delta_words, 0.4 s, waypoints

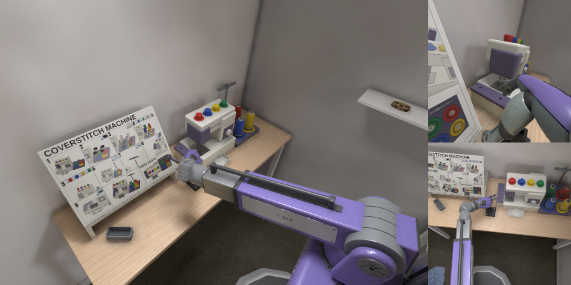R -74 787 743, -35 84 42, 50 -21 84, 85, tips 15 -3 122, 23 98 121, 6 95 123, -9 31 78, -18 32 70. Base. Camera 921, 6 66 75, 100 -8 0

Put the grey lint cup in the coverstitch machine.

R left 50 near 80 tipnear 5 ccw 8 tipright 6 close 30t500516500i500486502m500482500r500500499l500500500 B500501500
